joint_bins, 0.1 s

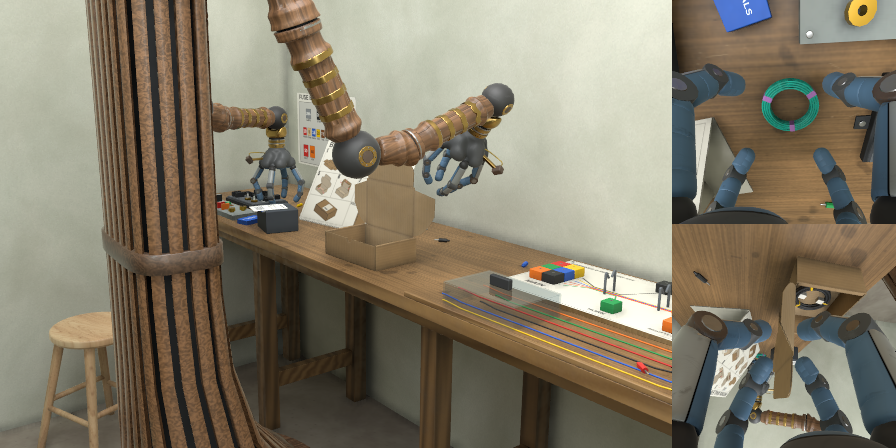R joints 7 19 -3 92 40 -116 -139, 628 -116 230, -14 58 -81, -85 34 39, 44, tips 0 -32 179, 32 0 179, 0 32 179, -32 0 179. L joints -103 -37 118 65 32 -86 -69, 548 696 67, 0 0 -100, -71 70 0, 112, tips 0 66 179, 65 0 179, 0 -65 179, -66 0 179. Torso joints 588. Base. Camera -645 -1663 594, 51 83 -23, 85 -52 -1

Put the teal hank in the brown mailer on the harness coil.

128 128 128 128 128 128 128 58 128 128 128 128 128 128 128 128 128 128 128 128 126 124 122 120 134 135 129 139 128 126 128 124 128 128 128 131 128 131 128 128 128 128 128 128
